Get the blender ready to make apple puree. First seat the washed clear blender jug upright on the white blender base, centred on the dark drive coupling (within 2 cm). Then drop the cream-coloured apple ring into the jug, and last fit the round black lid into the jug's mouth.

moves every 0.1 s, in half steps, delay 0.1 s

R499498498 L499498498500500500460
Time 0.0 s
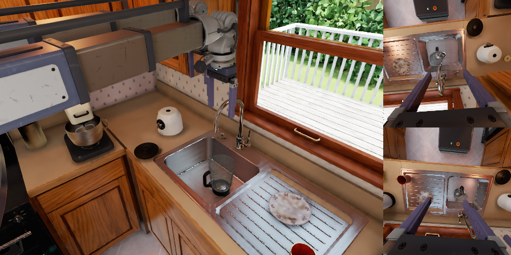C534 R518597413500600500440500580080e501534395 L503597476500600500440500580080e483534461

R504498502502502499500 L499498498500500500460
R511498507503502495500 L499498498500500500460
R525496515508506488500 L500498497502502499460
R539494523513510481500 L505498496503504497465
R554490528517514476500 L512496493507510492500
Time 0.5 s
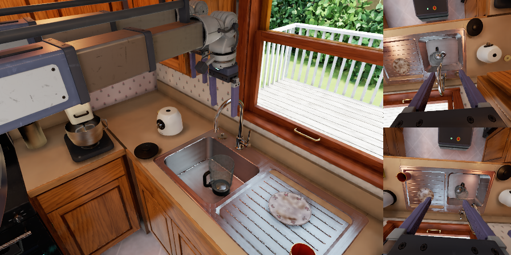C534 R523596416507600505443500582080e501534395 L503597476501600501441500581050e483534460

R565486530517516471500 L520496486510516487500
R572480529520516468500 L529494479512522483500
R575474526519516466500 L537492473514526479500
R576468521518516465500 L543488468515528477500
R575464516518516465500 L544486462514528476500
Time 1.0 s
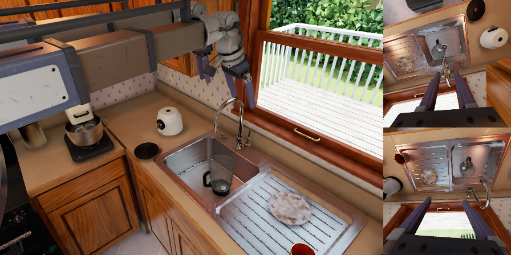C534 R541592423534592517455500589080e502534394 L511596471516598509457499590033e481534451

R573460511516516466500 L544482456513530474500
R572454506515518465500 L547480449511530473500
R570450500514518463500 L547478444510530474500
R569444496514518463500 L549474440510528474500
R566440490511516463500 L545474438508526475500
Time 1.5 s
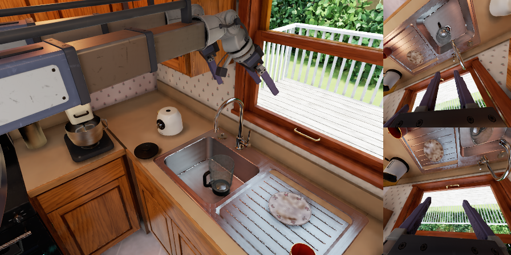C534 R558581424562576521468500595080e502534393 L523591459539591512480496598033e477534438

R564438487511516463500 L539474440505524478500
R557436485509516464500 L529478450503520482500
R549440484508516468500 L518484465501514486500
R536450484504512473500 L509490480499508493500
R524462488503508482500 L502494490
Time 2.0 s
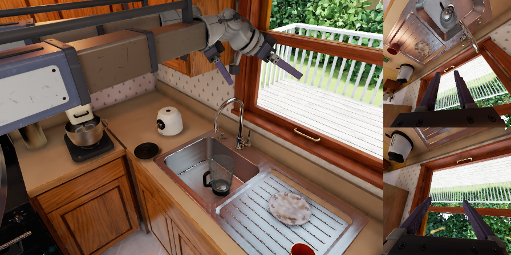C534 R572568421582554516481500598080e502534393 L530587448552585507494495600033e475534431

R511476491501504489500
R505486496 L499496498500500500500
hold
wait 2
R499500498 L497500500
R499506498e500508500 L497506500e500508500
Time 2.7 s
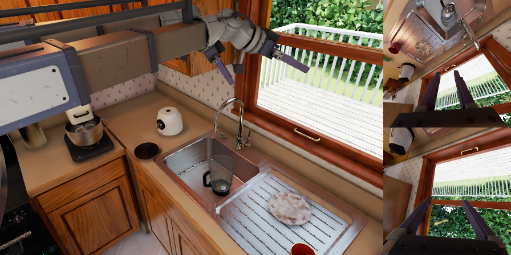C534 R574565420585550515482500598080e502534393 L530587448553585507494495600033e475534431

R499514498e500518500 L497514500e500518500
R499524498e499528498 L499526498e500528500
R499534498e499536498 L500534500e500536500
R499542498e500544500 L500542500e500544500
R499550498e500546500 L499550498e503546500
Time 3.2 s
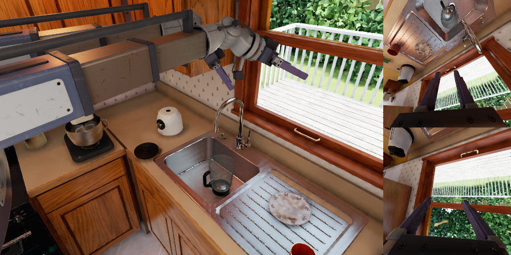C534 R574572420585550515482500598080e503541393 L530594448553585507494495600033e475541431

R497556500e503548500 L499556498e506548501
R497558500502500499500e503550500 L499558498e506550501
R499556498e503550500 L499556498e506550501
R499554498e503548500 L499556498e503548500
R499552498e501548502 L497554500e500548500
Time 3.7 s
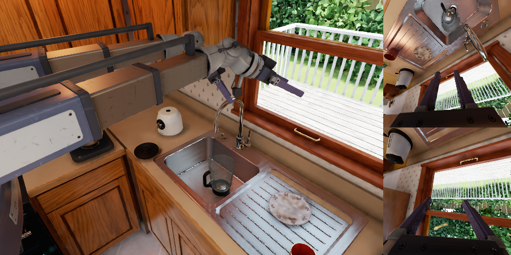C534 R573586420584551515482500598080e503553393 L530607448551586507494496600033e476553431

R499554498e501548502 L497556500e503548500
R499554498e501548502 L497556500e503548500
R499554498e501548502 L500556500e503548500
R497552500e501548502 L500554500e503548500
R497552500e501548502 L499556498e503548500
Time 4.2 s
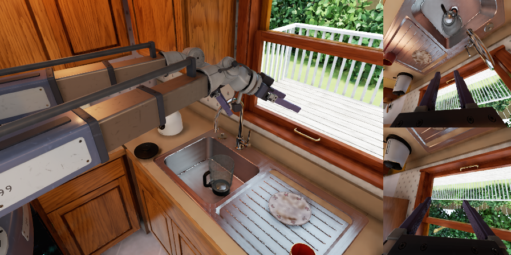C534 R573598420584552515482500598080e503566393 L530620448551586507494496600033e476566431

R498554501e501548502 L499556498e502548499
R500552500e501548502 L499556498e502548499
R499554498e501548502 L499556498e500548500
R499552498e500550500 L499556498e500550500
R499552498e500548500 L499554498e500548500
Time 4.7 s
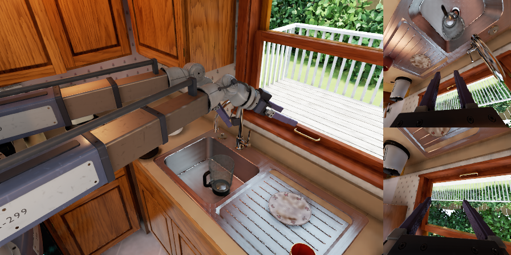C534 R573611420584552515482500598080e503578393 L530632448551586507494496600033e476578431

R499550498e501548502 L500552500e500548500
R499552498e501548502 L498554501e500548500
R499554498e501548502 L498556501e501548502
R500554500e501550502 L497556500e500550500
R499552498e501548502 L499554498e500548500
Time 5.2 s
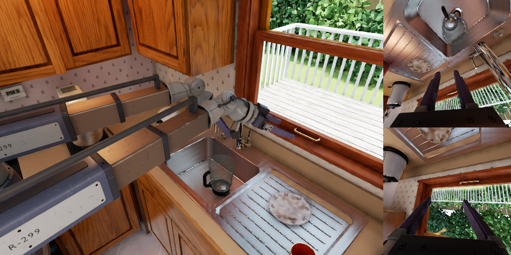C534 R574623420584552515482500598080e503591393 L530645448551586507494496600033e476591431

R499552498e501548502 L499554498e502548499
R497552500e500548500 L499554498e502548499
R498552501e501548502 L499554498e500548500
R498548501e498548501 L499550498e497548500
R499538498e497548500 L500542500e493548498
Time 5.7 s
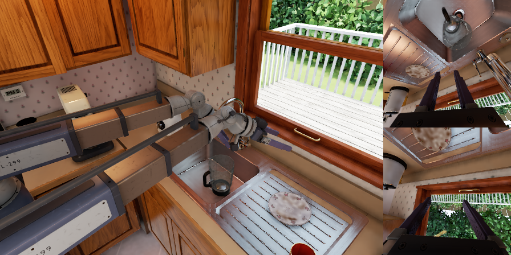C534 R573636420585551515482500598080e503603393 L530657448551585507494496600033e476603431

R499528498e497538500 L498530501e494538499
R499518498e498522501 L497518500e497522500
L499506498
hold
R499498498
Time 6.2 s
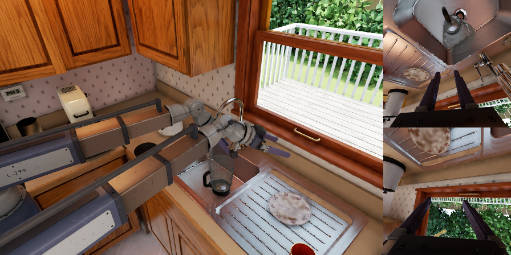C534 R573640420585550515482500598080e502609393 L530662448553585507494495600033e475609431

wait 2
R499500498 L499500498
R499508498e500512500 L497508500e499512498
R499524498e500526500 L497524500e499526498
R500540500e501540502 L500540500e501540502
R500554500e503548503 L500554500e506548501
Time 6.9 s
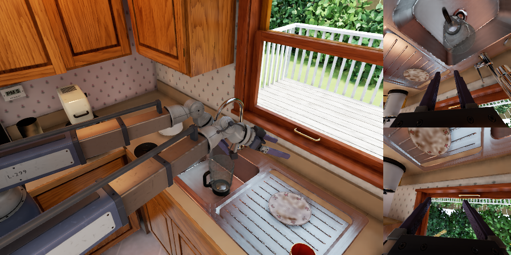C534 R573643420585550515482500598080e502613393 L530665448553585507494495600033e475613431

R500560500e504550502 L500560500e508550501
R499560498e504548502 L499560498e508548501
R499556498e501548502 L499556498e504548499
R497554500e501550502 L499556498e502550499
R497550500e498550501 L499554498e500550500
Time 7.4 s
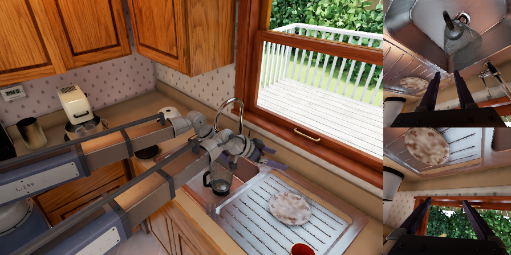C534 R574657420584552515482500598080e503626393 L530678448551586507494496600033e476626431

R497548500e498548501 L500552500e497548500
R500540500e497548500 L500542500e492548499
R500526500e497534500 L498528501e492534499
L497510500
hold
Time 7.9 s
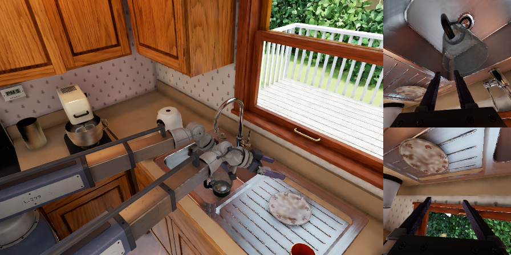C534 R574667420585550515482500598080e502635393 L530689448553585507494495600033e475635431

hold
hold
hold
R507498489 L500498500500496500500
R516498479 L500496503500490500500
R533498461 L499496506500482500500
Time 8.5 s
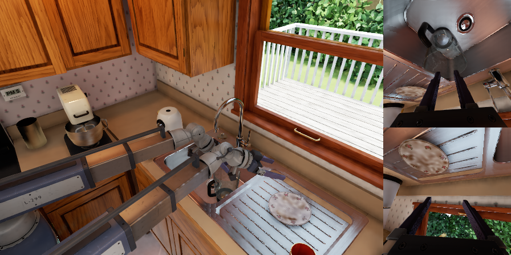C534 R574667419585550515482500598080e504635391 L530688448553585508493496600033e475635431

R544498446 L500498510497476500500
R554498436 L500498513497468500500
R552498437 L499498514497464500500
R541496452 L493496513499460498500
R526496466 L491496515499460498500
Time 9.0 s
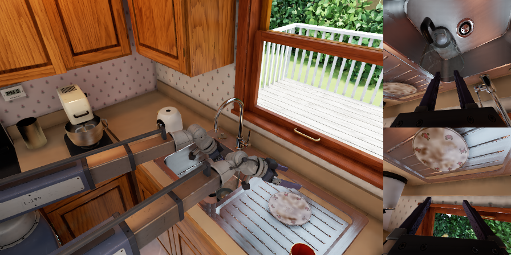C534 R586667406585550515482500598080e514635380 L530688451550585519469497595033e477635427

R511496486 L490496513497460500500
R505498493 L489498512496460498500
L486498509497460497500
L483498508499462498500
R497498500 L482498507499462498500
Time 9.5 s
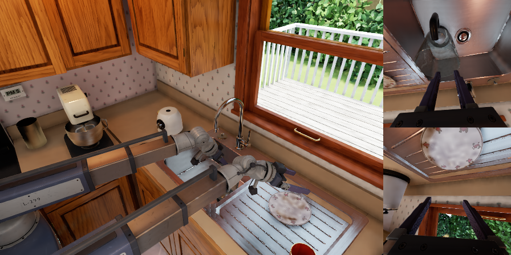C534 R589667403585550515482500598080e515635378 L527688454542585533438500579033e478635422

L481496505497460500500
L480496504497460497500
L477496503497460497500
L476496502497460497500
L475498497499460498500
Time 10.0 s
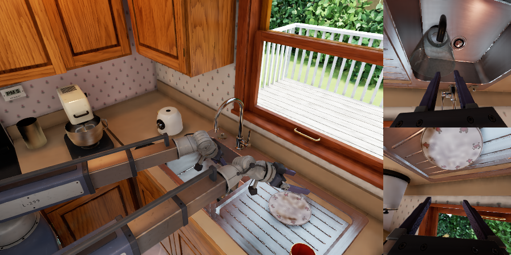C534 R588667403585550515482500598080e515635378 L523688455531584544416503554033e480635417

L476498496499464498500
L479498496499470498500
L483496498499478498500
L487496497499486498500
L493498498500492500500
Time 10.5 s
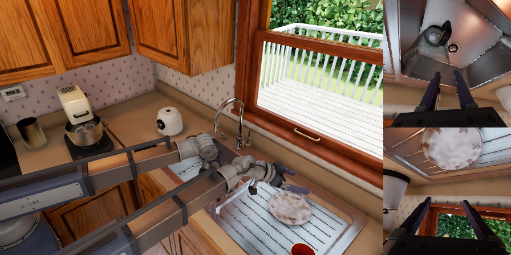C534 R588667403585550515482500598080e515635378 L518688454520584550405505531033e482635414

hold
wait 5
R497496500
hold
L497496500
hold
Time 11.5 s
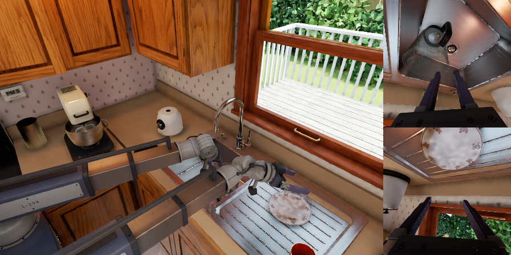C534 R588667403585550515482500598080e515635378 L517688454519584550404505529033e482635414

hold
L500498500
R500508500e501508502 L500508500e501508502
R500524500e501524502 L500524500e501524502
R499542498e501540502 L499542498e500540503
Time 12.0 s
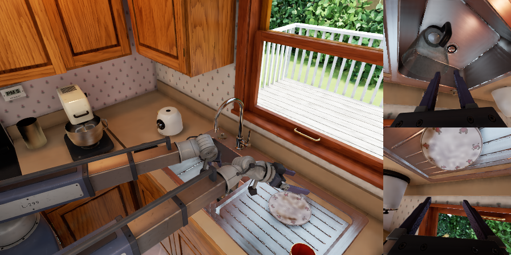C534 R588669403585550515482500598080e515637378 L517690454519584550404505529033e482637414

R499554498e501548502 L499554498e501548504
R497556500e504550502 L497558500e502550506
R498552501e501548502 L498554501e501548504
R498542501e498548501 L500544500e499548498
R500524500e498532501 L500526500e499532496
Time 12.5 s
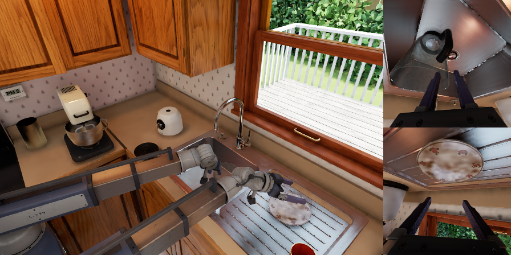C534 R588681403585550515482500598080e515650378 L517703454519585550404504529033e482650414

hold
hold
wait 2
L499498498500500500466
hold
hold
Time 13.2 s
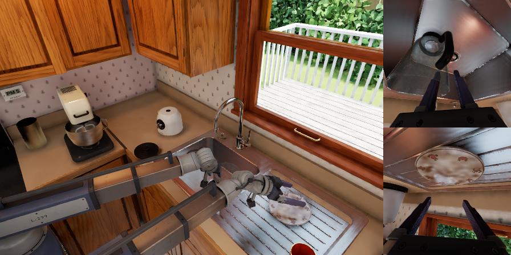C534 R588682403585550515482500598080e515651378 L517704454519584550404504529033e482651414

hold
hold
hold
hold
hold
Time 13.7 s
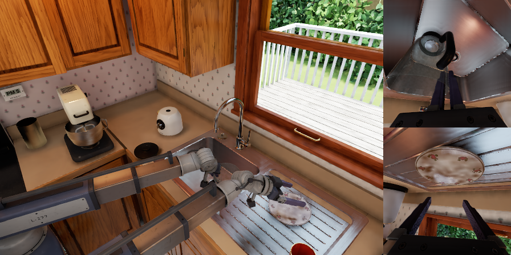C534 R588682403585550515482500598080e515651378 L517704454519585550404505529008e482651414

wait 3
R497492500e500494500 L498492501e501494502
R497484500e500486500 L498484501e501486502
R497472500e500474500 L498472501e501474502
R499460498e501464502 L500462497e498464501
R499452498e501456502 L499448496e495456497
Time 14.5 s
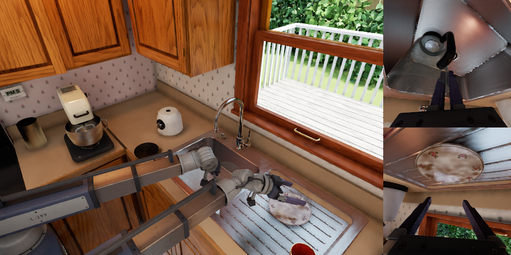C534 R588679403585550515482500598080e515647378 L517701454518585550404503529008e482647414

R499444498e500452500 L497440497e493452495
R499438498e497450500 L499434498497500497500e492450493
R497436500e496450501 L499434498e493450495
R497438500e497452500 L499436498e495452497
R497440500e498452501 L499436498e495452497
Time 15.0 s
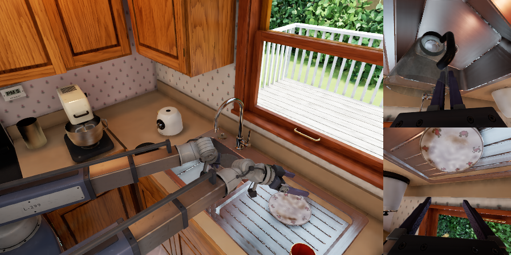C534 R588667403586549516482500598080e514635378 L517688454519583552404504529008e482635413

R499440498e500452500 L499436498e496452498
R499442498e500452500 L499438498e496452498
R499442498e500452500 L499438498e497452500
R499444498e501452502 L499438498e497452500
R497444500e500452500 L496438498e496452498
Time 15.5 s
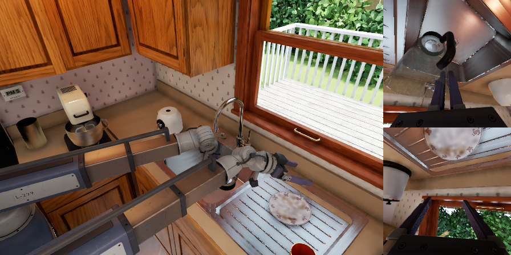C534 R588654403586548516482500598080e514622378 L517676454519583552404504529008e482622413

R497442500e498450501 L497438497e496450498
R497442500e498452501 L499438498e496452498
R499442498e500450500 L499438498e499450498
R499440498e500450500 L499436498e496450498
R499440498e500452500 L496436498e496452498
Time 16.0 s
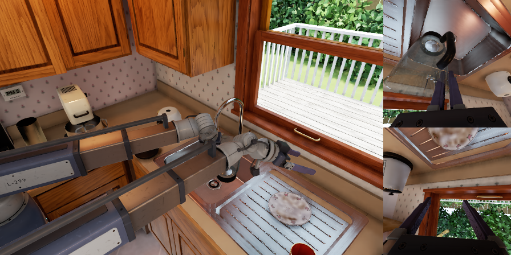C534 R588642403586548516482500598080e514610378 L517663454519583552404504529008e482610413

R497442500e498452501 L499438498e496452498
R497442500e498452501 L499438498e497452500
R497442500e498452501 L499438498e499452498
R499442498e500452500 L497436497e496452498
R499442498e500452500 L497436497e496452498
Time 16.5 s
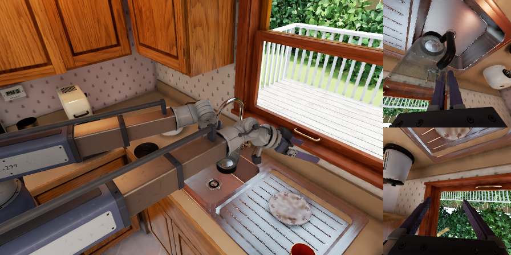C534 R588629403586548516482500598080e514597378 L517651454519583552404504529008e482597413

R499442498e500450500 L499436498e496450498
R497442500e498450501 L499438498e497450500
R497446500e500452500 L497444500e500452503
R497456500e504452502 L496452498e499452506
R497466497e503464500 L497462500e499464506
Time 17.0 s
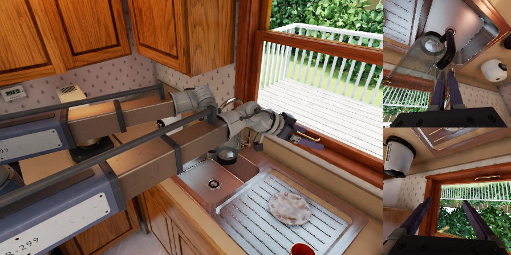C534 R588617403586549516482500598080e515585378 L517639454519584551404504529008e482585414

R497478497e500480500 L499474498497500497500e500480503
Le500494500
hold
hold
hold
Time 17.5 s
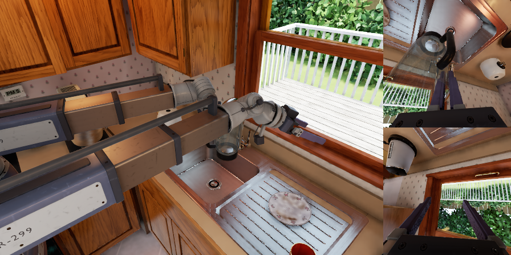C534 R588613403585550515482500598080e515582378 L517635454519584550404505529008e482582414

L486496501499502498500
L468496505499504498500
R497496500 L442496514497506497500
L422496522497508497500
L404496537499508498500
L398494549500508497500
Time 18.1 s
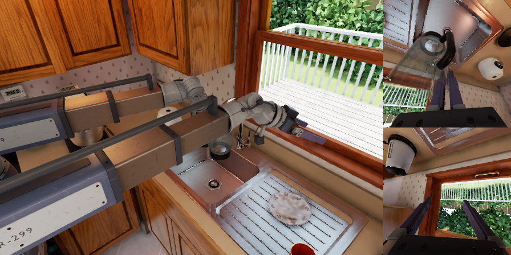C534 R588613403585550515482500598080e515582378 L506635458522585548406506533008e467582418

L398494562
L406492571502502496500
L410492580
L414492585503498497500
L416490586503496497500
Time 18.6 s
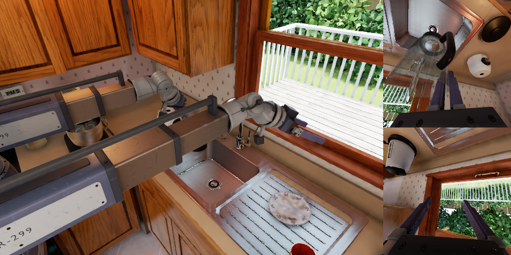C534 R588613403585550515482500598080e515582378 L483634475525584549407506536008e445582431

L418490587503496497500
L420490588503496497500
L422490589503494497500
L421490590505494496500
L421490590505494496500
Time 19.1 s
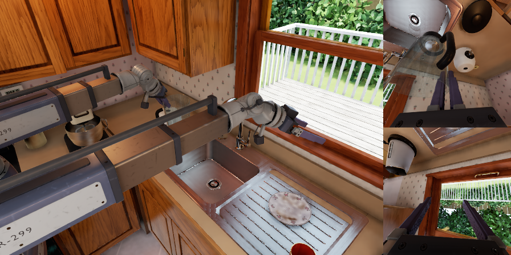C534 R588613403585550515482500598080e515582378 L463633497524581553406506533008e429582447

L419490591
L425490592503496497500
L433490595503496497500
L444490602503494497500
L467490606503496497500
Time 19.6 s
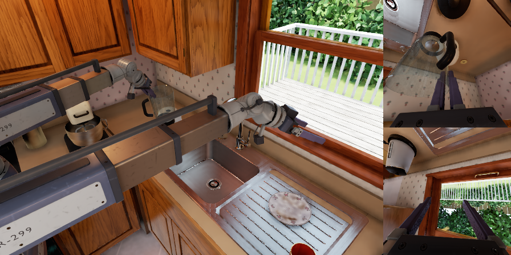C534 R588613403585550515482500598080e515582378 L446632518523580556405506530008e418582462

L491492610
L514494610
L527496604
L527504578492500499500
L518514547484500503500
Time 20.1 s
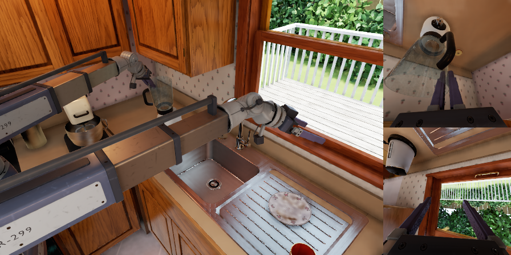C534 R588613403585550515482500598080e515582378 L445632548522579558404506529008e421582492

L508516522481502502500
L504510512486502501500
L501506502488500502500
L500504497491500502500
L499502496493500501500
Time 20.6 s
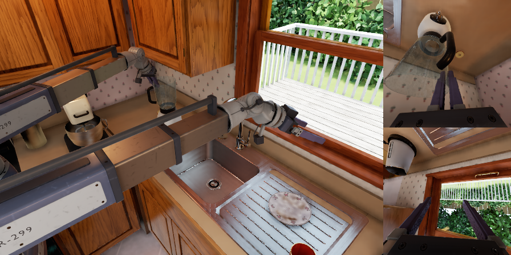C534 R588613403585550515482500598080e515582378 L447636554519586548404506529008e424582501

hold
hold
hold
L500502497497500503518
hold
hold
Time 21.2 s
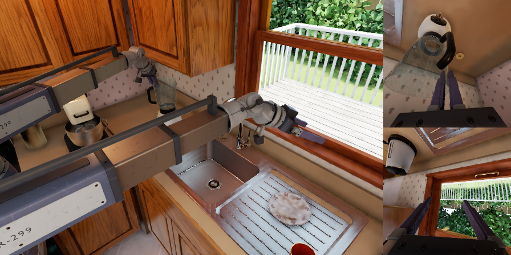C534 R588613403585550515482500598080e515582378 L447636553520586547404506529008e424582502

hold
hold
hold
L499496498502500499500
L497492500506500498500
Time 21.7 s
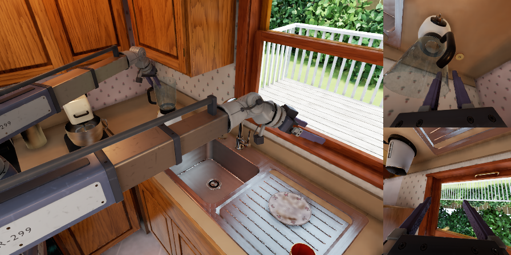C534 R588613403585550515482500598080e515582378 L447636553519587546404506529026e424582502

L498486501510500497500
L498480501515500496500
L500476500516500495500
L499472498519498495500
L497464500522498492500
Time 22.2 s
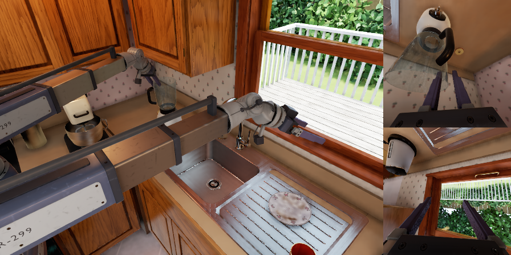C534 R588613403585550515482500598080e515582378 L447632554522580556404506529026e422582497

L497452500531498490500
L490446500534500491500
L481444505532502492500
L464466522520508496500
L444498545501516504500
